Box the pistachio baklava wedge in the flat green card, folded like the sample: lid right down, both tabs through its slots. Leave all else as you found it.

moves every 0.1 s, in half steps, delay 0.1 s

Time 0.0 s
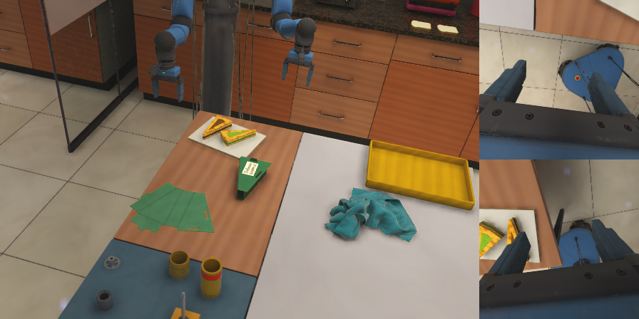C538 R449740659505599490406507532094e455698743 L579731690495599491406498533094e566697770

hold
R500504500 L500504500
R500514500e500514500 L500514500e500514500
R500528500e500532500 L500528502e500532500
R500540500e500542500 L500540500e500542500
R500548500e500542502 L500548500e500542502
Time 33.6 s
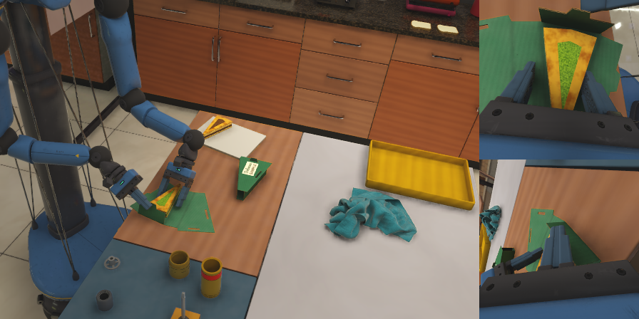C538 R448770533574552456433564463000e325732565 L460780551468573439412500547070e418731637

hold
hold
hold
R502480500
R508456497498498500500
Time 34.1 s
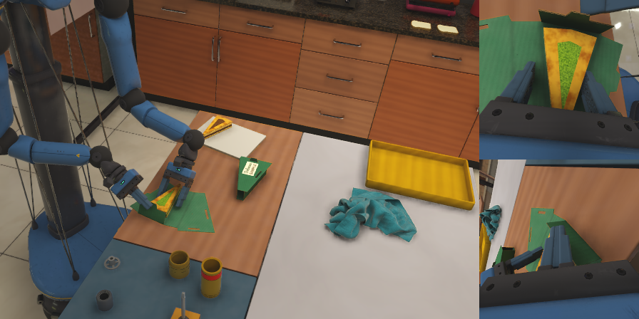C538 R448769533573551456433564463000e326732564 L460780551468573439412500547070e418731637

R535450492488490502500
R564458482475480507500 L500512500
R583476477469476510500 L500484500
R591494477470478514500 L496450501502500500460
R591502477470478516500 L477436510496506503460
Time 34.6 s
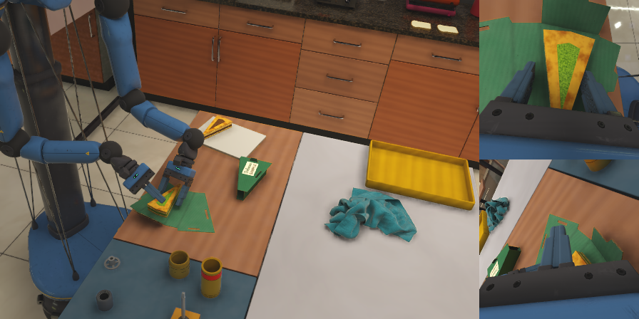C538 R462759529577548458436551442000e335733564 L460777551468573440412500547070e418731637

R588504480471476518500 L452446525493512505460
R580510481473478519500 L433470535493514507500
R572520483475478521500 L424490538493516507460
R551542489478478522500 L422506539491516508460
R526562495480478526500 L426518538492516510465
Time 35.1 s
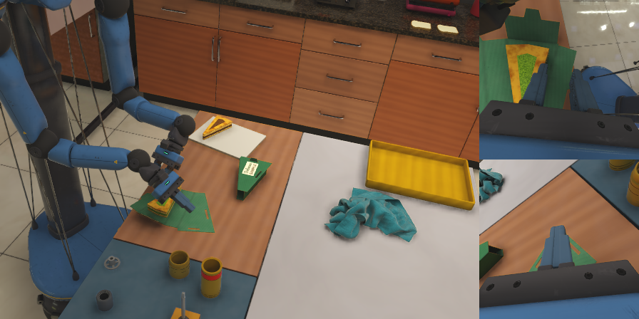C538 R485763523577552461445522419000e360730560 L445768559457568440418499557028e410732644

R506572499481478528500 L446544528494516509500
R498570502482480526500 L470562516493514507500
R498550502491488516500 L487550506495508505500
R498528500 L498526500
R498518500 L500514500
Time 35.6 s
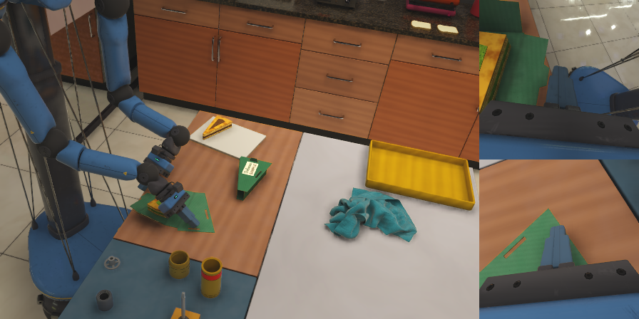C538 R487779523571562466456500410000e368727558 L435779564447561442425497566000e404733649

R498518500 L500508500
R496520501 L504504497
L507504495
L511502492
L512502490
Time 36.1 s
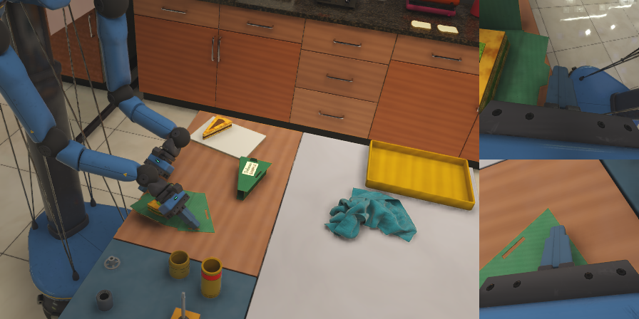C538 R487780523572560465456500410000e369727558 L435780564446561442425497566000e405732648

L510496490
L507492493
hold
hold
hold
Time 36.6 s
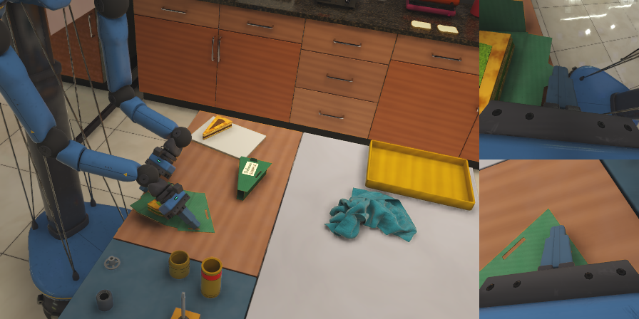C538 R487780523572560465456500410000e369727558 L436779563446562442425497566000e406733647

hold
L500500500
L496500503
L496506503
L500510500
L505508495
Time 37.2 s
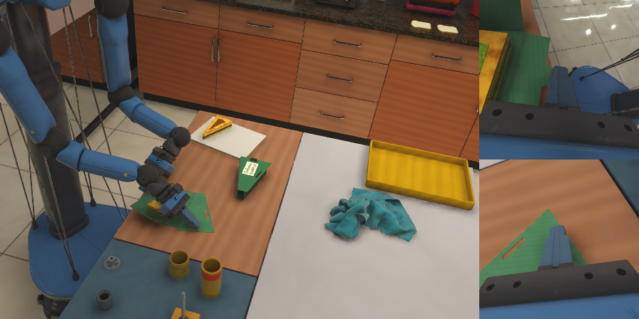C538 R487780523572560465456500410000e369727558 L435780564447562442425497566000e405733648

L511502492
L511498492
L507492495
L505484495
L507480493
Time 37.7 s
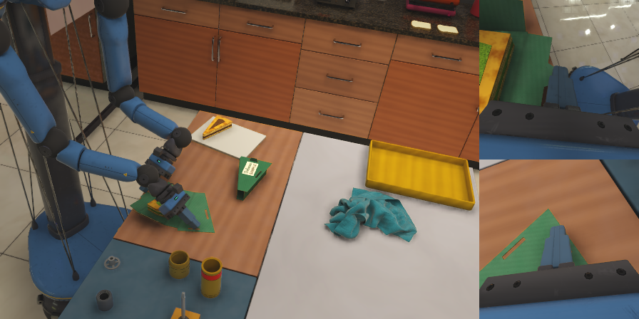C538 R487780523572560465456500410000e369727558 L436779563446561442425497566000e406733647

L509480492
L510480490497502496500
L512480490490510490500
L513482492483518483500
L516484489480522477500
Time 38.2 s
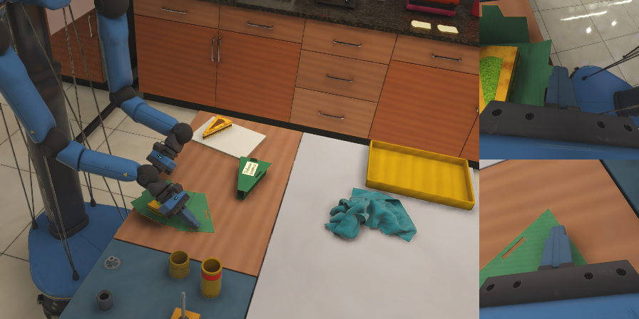C538 R487780523572560465456500410000e369727558 L437773562446561442429503570000e407733646

L518488489479522475500
L520492486480522477500
L522496486480522477500
L524498485482522477500
L520498486482524477500
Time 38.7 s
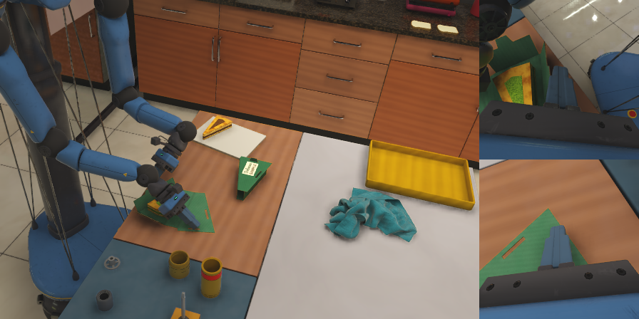C538 R487780523572560465456500410000e369727558 L441770560447561442449532580000e410732644

L518498489480524477500
L520500488480522477500
L522502486482522477500
L520506486482522479500
L516506489
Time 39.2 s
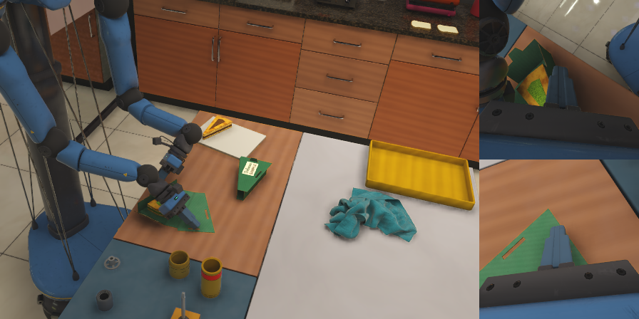C538 R487780523572560465456500410000e369727558 L447770556447562442477555580000e415732640

L513504492497504496500
L511502492
L507504495
L506504497
L504502497
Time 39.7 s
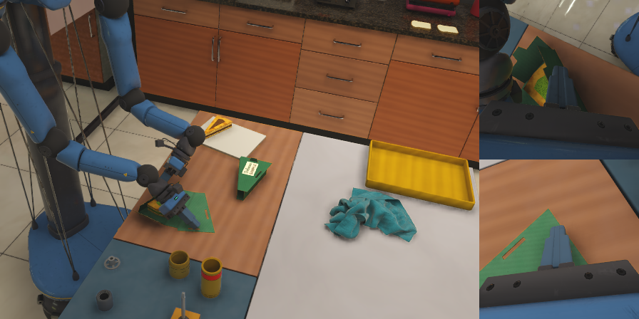C538 R487780523572560465456500410000e369727558 L449771555447562442482559579000e418731638

hold
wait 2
L504502497
hold
L504502499
hold
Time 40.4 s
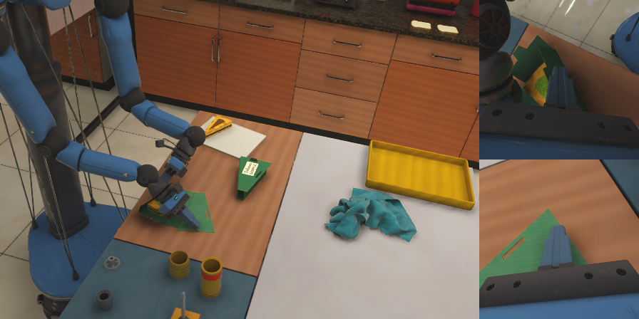C538 R487780523572560465456500410000e369727558 L449771554447562442482559579000e418731638

hold
hold
L487496508508490509500
L471492518516480519500
L463494521526468532500
R492516501 L465494521533460537500
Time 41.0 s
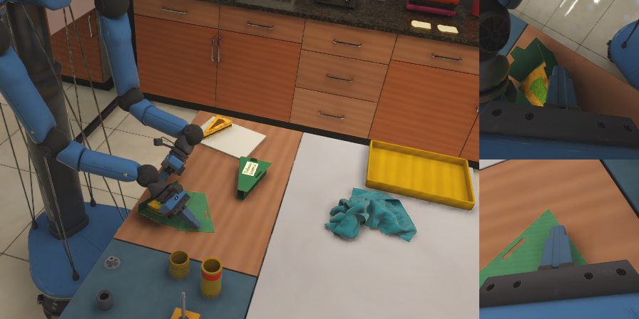C538 R487780523572560465457500410000e369727558 L446770557447562442472552581000e415732640

R494496501 L471482520523474524500
R493470495500500502534 L485466517508488511500
R482436469499506492500 L520464519503484506500
R458424447495514485500 L550474519503472508500
R428442471495510485500 L568488496505466507500
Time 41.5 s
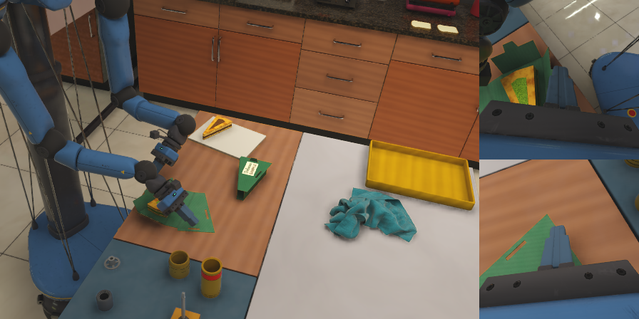C538 R485773520572559464455500411000e365728558 L442764562450562440444530577000e408733646

R402466508496504489500 L573498466505466507500
R392484530 L574506450505466507500
R390492542498498498500 L574508448505466507500
R391496546496496501500 L574508450505464507500
R393504546496496503500 L574506450505464505500
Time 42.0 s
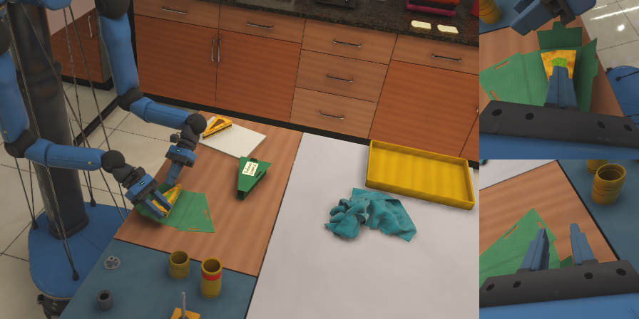C538 R459763522575552459452501413034e337733564 L462763554466562429420521556000e416732640

R411534539498496502500 L572506450507466505500
R438564526500498502500 L572508448507464507500
R481570509 L574510448505464507500
R516558497 L576508449505464505500
R520536496 L577508451505464505500
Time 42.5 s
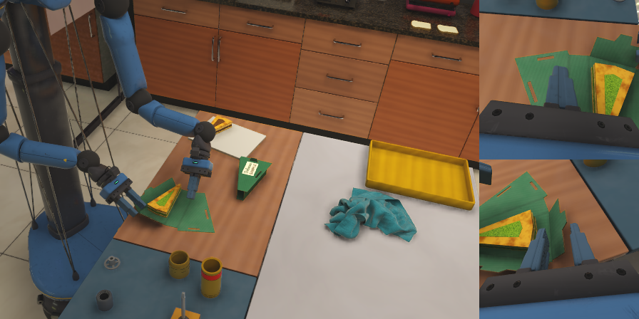C538 R440774531575553460454499411034e318730567 L482765539487565425405513528000e426729632

R506520501500500502488 L573510452505464507500
R501506506 L569514453505464507500
R501498508500500500472 L565524458507466505500
R504496511 L548550471507466507500
R506494511 L528566485505466507500
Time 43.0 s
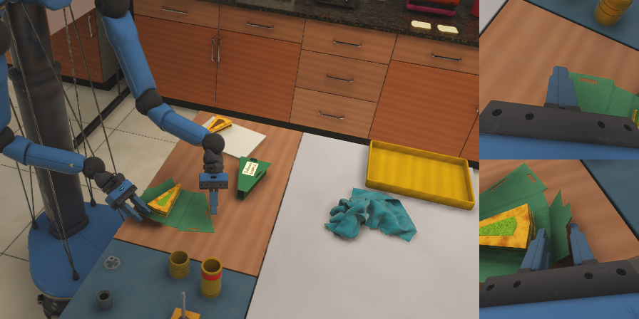C538 R443779531575553460454499411027e322731566 L502769526507569428400505495000e437722620

R504506509 L513554494503478504500
R503510506 L504530497
R501512504 L500516500
L498508500
R500518500 L492506501
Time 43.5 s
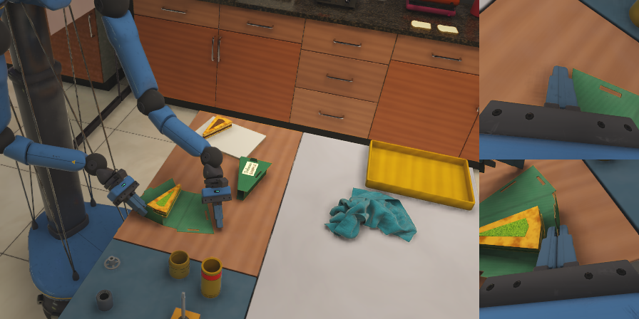C538 R445777534575552460454499411005e322731565 L506780524517570431402502479000e439721617

R500522500 L486504503
L484504503
L488504502
R497522496 L494498499
L498492498
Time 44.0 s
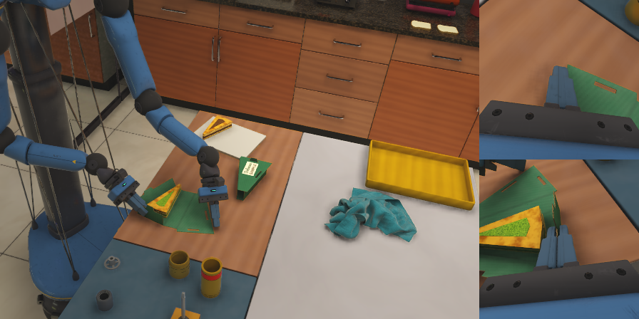C538 R445777534575552460454499411005e323731565 L503780525517570431402503479000e436722619

L502492498
R498522498
hold
hold
L502500500
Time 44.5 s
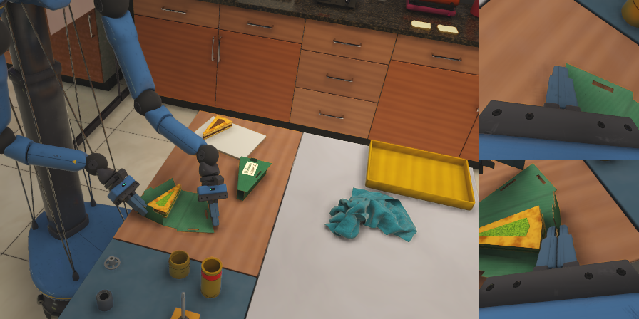C538 R445777534575552460454499411005e323731565 L502779525517571431402503479000e436723619

L508502497
L517504495
L519506494
L512512498
L500512500
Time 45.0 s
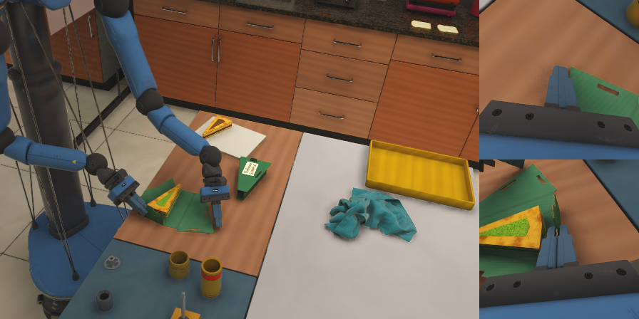C538 R445777534575552460454499411005e323731565 L505780524517571431402502479000e438721617

L488508502
L484504503
L486504503
L490500500
L496494499
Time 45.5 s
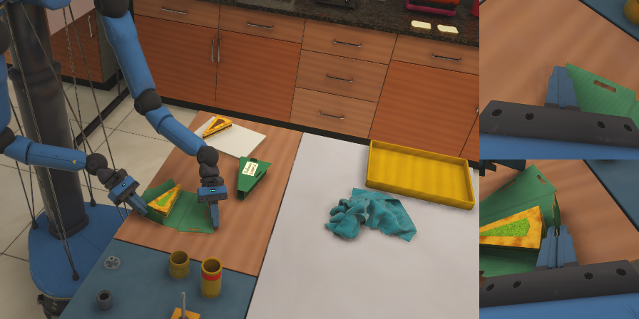C538 R445777534575552460454499411005e323731565 L502780525517570431402503479000e436722619

L498492498
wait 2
L498502498
hold
R498520498 L500502498
R498516498 L506502497
R498514498 L508506497
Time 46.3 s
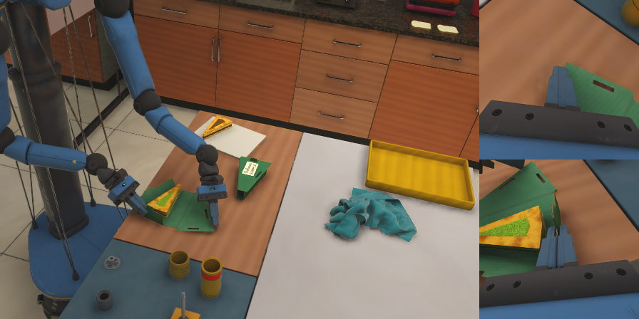C538 R445777534575552460454499411005e323731565 L502779525517570431402503479000e435723619

L508512497
L500514500
L492506501
L490500502
L492494501
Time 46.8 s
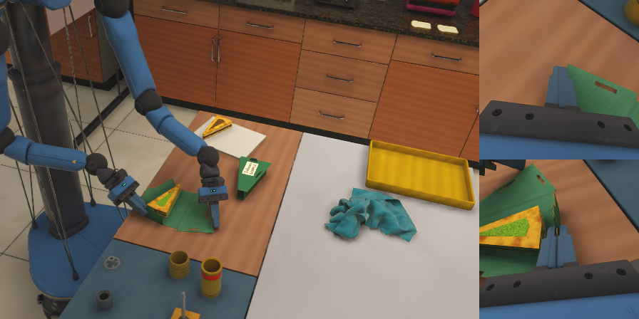C538 R445777534575552460454499411005e323731565 L503780524517570431402503479000e436722619

L496486501499500508500
L496480501496500525500
L496472501492502536500
R500514498 L494468501491502538500
L492462501494506536500
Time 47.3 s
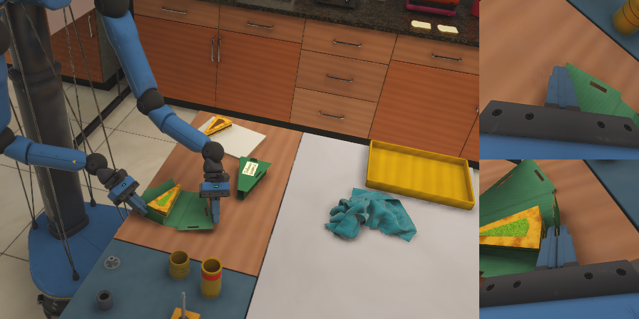C538 R445777534575552460454499411005e323731565 L502775525506570429403487479000e439721618

L486454501498514531500
L478448502499520527500
L470444503499522527500
L462446505497522527500
R498514498502500500500 L456452506496522525500
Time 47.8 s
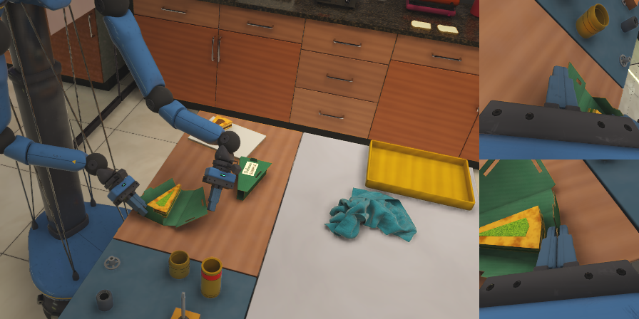C538 R445777534575552460454499411005e323731565 L496762526476566429409458493000e448716616

R498514498504500499500 L448458507498520523500
R498514498506500499500 L445464510500518520500
L442478517499516518520
L444496527499512514500
R500514498 L454528527500508510540
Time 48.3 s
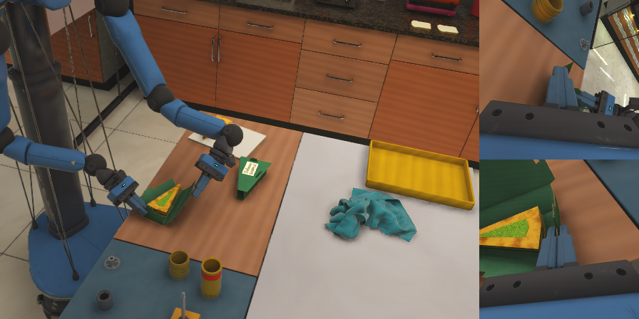C538 R445777534576552461453502412005e322731565 L482751529451557435420441509000e447716616

L467566518499504508500
L473580509501500508540
L479572506503500508537
L481550506501500508538
L481522508502500512500
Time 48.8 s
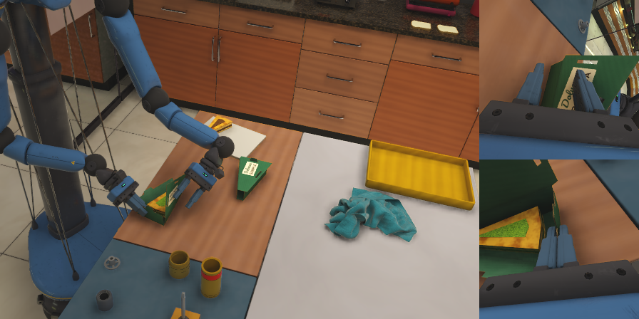C538 R445777534576552461453502412005e322731565 L472766535444553437426434511053e443720619

L479508508504500513500
L479502506505500515500
L473500507
L465494508499500496500
L459494510497500482500
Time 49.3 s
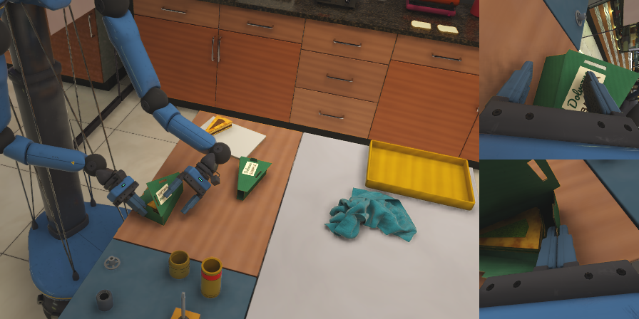C538 R445777534576552461453502412005e322731565 L466769537438548438433426509076e441721620

L459496508493500473500
L469502506493500473500
L484512503494502477500
L496516501494502481500
L500514500497500486500
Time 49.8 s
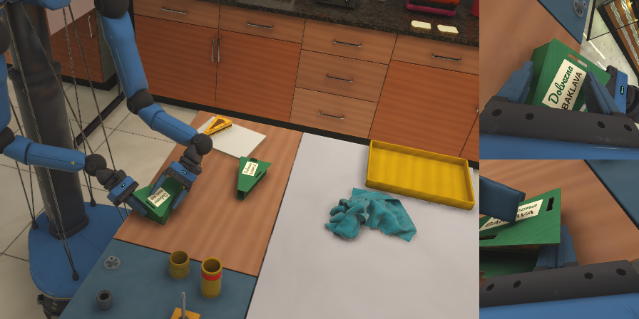C538 R445777534576552461453502411005e322731565 L457768539450557435419443513076e427728629

R500510498500500502510 L500510498499500492500
R497506496
R497504496
R500502498
hold
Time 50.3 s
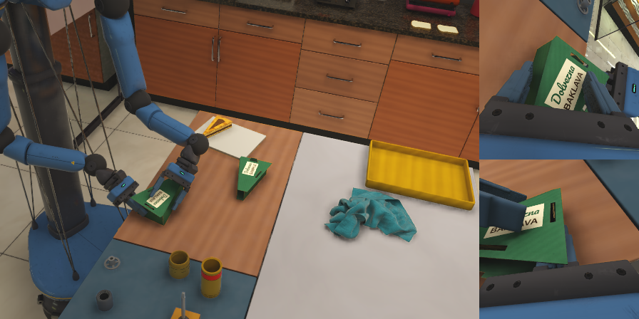C538 R444778534576553461453502412011e322731565 L456770539454559434415449514076e424729631

hold
hold
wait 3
R498500500
R496500503 L498500500
hold
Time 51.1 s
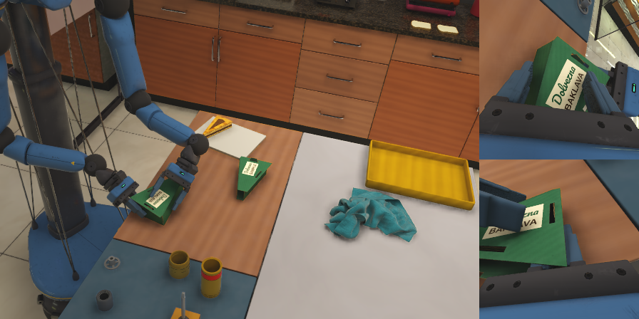C538 R444778534576553461453502412015e322731565 L456770539453559434415449514076e424729631

hold
hold
R479486510
R457470520500498500500
R444460528500490500500
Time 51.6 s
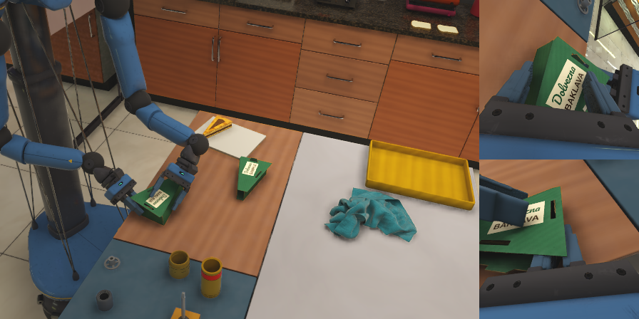C538 R441775536576553462454502411015e320731565 L456770539453559434415449514076e424729631

R442464541500482502500
R458494581499474504500
R482528613499470504500
R510544588501476504500 L500504500
R530546543500484502500 L500506502
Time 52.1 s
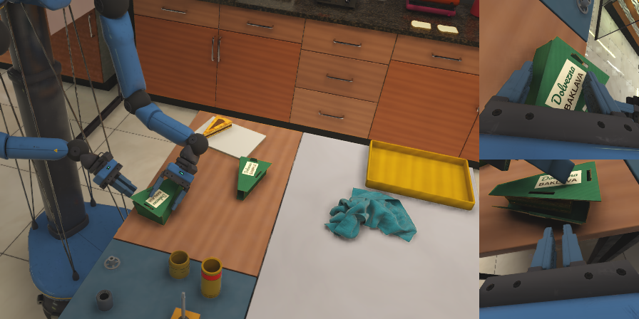C538 R431774556580555477473500404015e305726561 L456770539454559434415449514076e424729631

R536530506 L500506502
R532510484
R526496477499498496500
R523492480499498492500 L500500500500500502500
R518494485499500492500 L502500498501500504500
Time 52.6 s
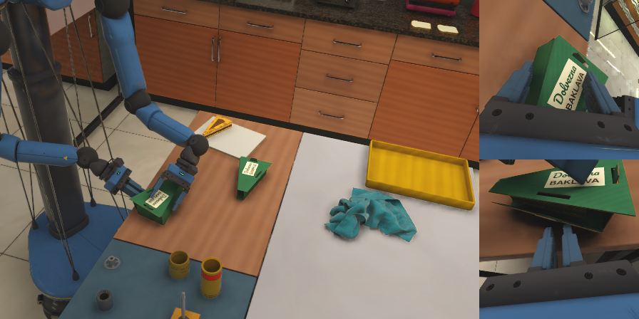C538 R440778555582554482478500402015e313729562 L456771539453559434415448514076e424729631

R516496487499500492500 L504502497501500506500
R512498490
R507498495
hold
R502498500
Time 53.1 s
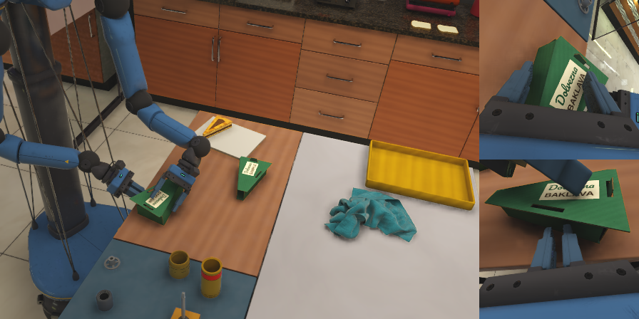C538 R443778552584550481478500402015e315730564 L457772539451558435417446513076e426729630

hold
hold
R500500500
R496500503
R493500505
L500502500
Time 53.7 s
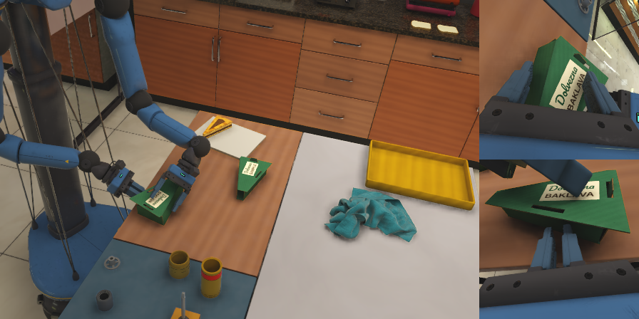C538 R442778552584550481478500402015e315730564 L457772539451558435417446513076e426729630

L500504500500500498500
L500506500499500496500
L500508500499500496500
R502500498 L500508500
R504500497 L502508500500500498500
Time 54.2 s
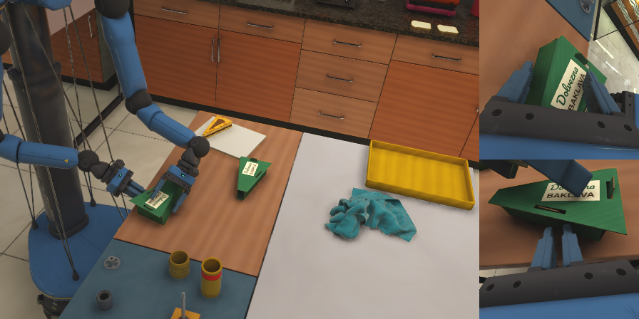C538 R442778553584550481478500402015e314729564 L457773539453559434416447514076e425729630

L504508499
L502510500500500498500
hold
hold
L500506500502500498500
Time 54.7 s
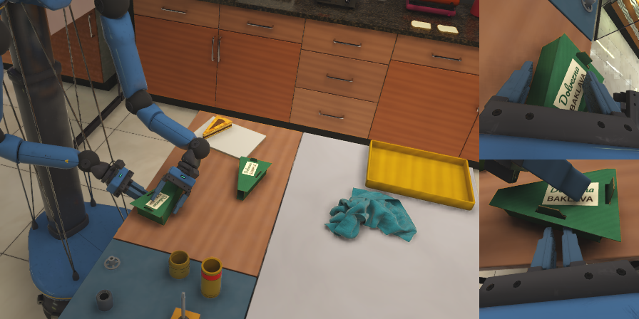C538 R442778552584550481478500402015e315730564 L457774539453558434416448514077e426729630

hold
hold
R464496501500500502540 L512472500
R431486500500500502540 L525438502
R430462496499500496540 L528426517
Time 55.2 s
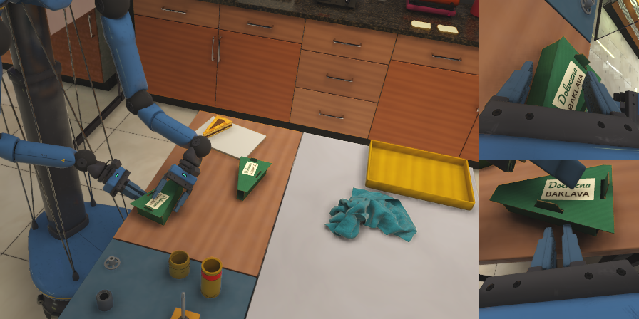C538 R437777553584551481478500402015e312729564 L459770539453559434416448514076e426729630

R445440488499502492540 L527432536
R458426483500506490540 L527438548
R472426481500508488528 L528442554
R485454486 L527446556
L524452553
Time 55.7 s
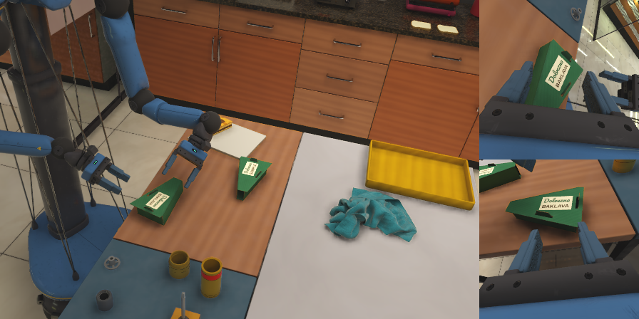C538 R424760549587544478475501403055e295722565 L467752550454559434415449514076e428728632

L514472532
L504490509
hold
hold
hold
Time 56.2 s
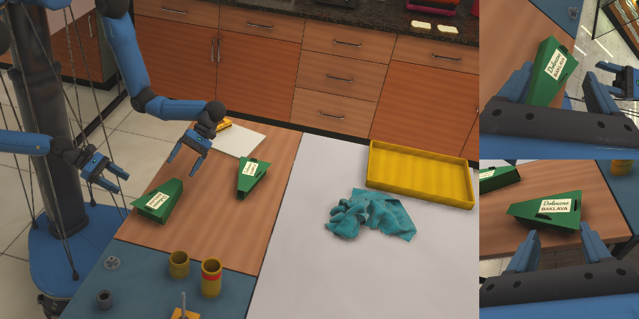C538 R424760549587544478474501403060e294721565 L470747556454559434415449514076e429728634

hold
hold
hold
hold
hold
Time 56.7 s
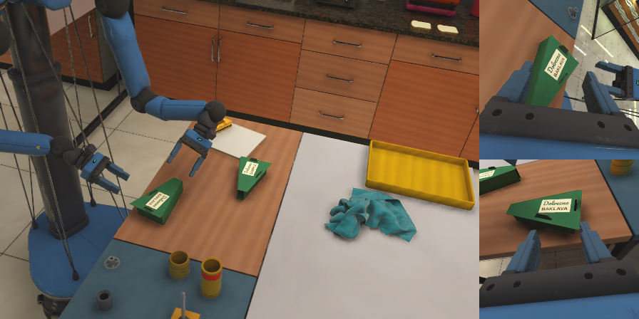C538 R424760549587544478474501403060e294721565 L470747556453559434415449514076e429728634

hold
hold
hold
hold
hold
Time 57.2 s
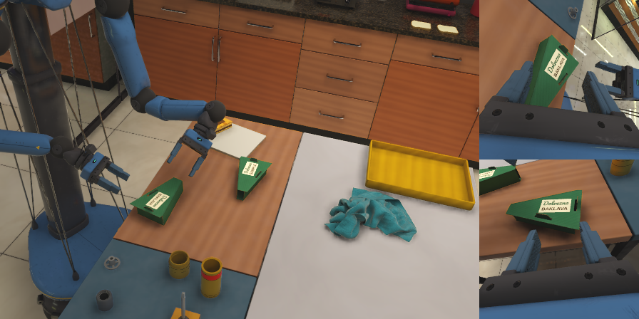C538 R424760549587544478474501403060e294721565 L470747556453559434415449514076e429728634

done
